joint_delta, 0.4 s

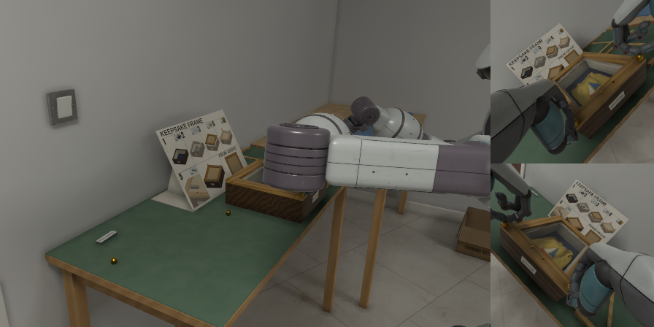R joints 66 53 -26 124 53 -84 27, 671 -248 114, 0 1 -100, 95 31 1, 0, tips 24 48 133, 28 65 136, 9 54 86. L joints 127 38 -102 125 49 -72 84, 660 2 106, 3 -1 -100, -98 21 -3, 0, tips 24 -48 132, 28 -65 133, 9 -54 86. Torso joints 372. Base. Camera 201 1128 637, 48 -81 -34, -85 -52 3

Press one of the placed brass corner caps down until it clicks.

R501499499497500500499501t500501499i500499499m500500500 L489498494494490504501501t501493498i501506498m500499494 B500500500
